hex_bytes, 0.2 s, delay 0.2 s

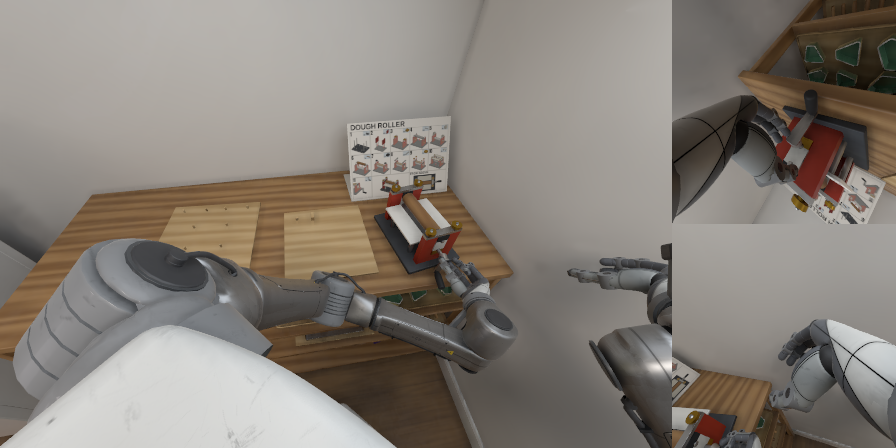R 463 381 241, -11 70 70, 99 1 15, 50, tips 13 18 134, 25 84 135, 6 84 136, -11 84 132. L 317 586 394, -33 4 94, -80 -55 -25, 45, tips 14 -21 134, 26 -84 136, 7 -81 135, -11 -43 71. Base. Head 36 47. Camera 688, 0 73 68, 100 0 0

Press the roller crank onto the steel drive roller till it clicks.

80080080080080080085B8008008008008008008008008008008008008148287EC8008008009A7800800800800800800800800800800800800800800800800800
